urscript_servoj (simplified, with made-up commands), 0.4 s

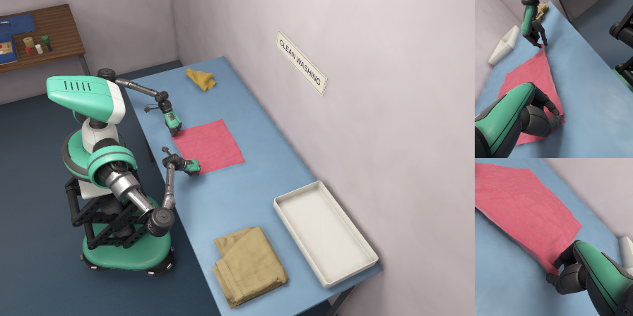R joints 60 68 -71 140 34 -71 64, 408 -150 824, -1 0 -100, 98 19 -1, 0, tips 16 41 123, 16 54 125, 7 45 62, -10 43 56, -22 41 51. L joints 60 70 -63 121 95 -56 -38, 406 155 824, 0 0 -100, -19 98 0, 0, tips 14 -40 123, 17 -54 124, 7 -45 63, -10 -43 56, -22 -41 51. Torso joints 202. Base. Camera 124 -1248 2320, 28 57 -77, 91 -42 2
right: servoj([1.0403, 1.1886, -1.2313, 2.4425, 0.5931, -1.2418, 1.1248])
right: rq_move(255)
right: set_thumb([0.016, 0.041, 0.123])
right: set_index([0.016, 0.054, 0.125])
right: set_middle([0.007, 0.045, 0.062])
right: set_ring([-0.010, 0.043, 0.056])
right: set_little([-0.022, 0.041, 0.051])
left: servoj([1.0417, 1.2212, -1.1037, 2.1155, 1.6537, -0.9751, -0.6629])
left: rq_move(255)
left: set_thumb([0.014, -0.040, 0.123])
left: set_index([0.017, -0.054, 0.124])
left: set_middle([0.007, -0.045, 0.063])
left: set_ring([-0.010, -0.043, 0.056])
left: set_little([-0.022, -0.041, 0.051])
set_torso([0.202])
set_base([0.000, 0.000, 0.0000])

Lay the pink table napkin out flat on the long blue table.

right: servoj([1.0484, 1.1913, -1.2292, 2.4323, 0.6474, -1.2370, 1.0779])
right: set_thumb([0.019, 0.068, 0.110])
right: set_index([0.022, 0.028, 0.110])
right: set_middle([0.006, 0.045, 0.063])
right: set_ring([-0.011, 0.042, 0.056])
right: set_little([-0.021, 0.041, 0.052])
left: servoj([1.0309, 1.2240, -1.1070, 2.1154, 1.6555, -0.9711, -0.7034])
left: set_thumb([0.019, -0.068, 0.110])
left: set_index([0.022, -0.027, 0.110])
left: set_ring([-0.011, -0.042, 0.056])
left: set_little([-0.021, -0.041, 0.052])
set_base([0.000, 0.000, -0.0002])
